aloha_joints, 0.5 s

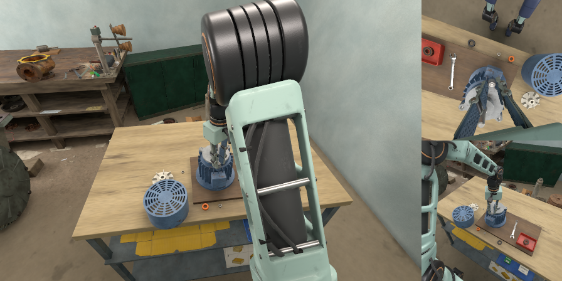R joints -22 27 -22 103 12 52 -40, 506 37 176, -1 -1 -100, -58 82 0, 22. Torso joints 385. Base. Head -7 40. Camera 4 125 711, 76 -9 -65, -11 -99 0
[-0.389, 0.475, -0.386, 1.804, 0.206, 0.913, -0.701, 0.16, 0.385, 0.000, 0.000, 0.000, -0.114, 0.705]

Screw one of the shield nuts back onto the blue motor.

[-0.212, 0.451, -0.163, 1.804, 0.082, 0.899, -1.672, 0.16, 0.385, 0.000, 0.000, 0.000, -0.113, 0.704]
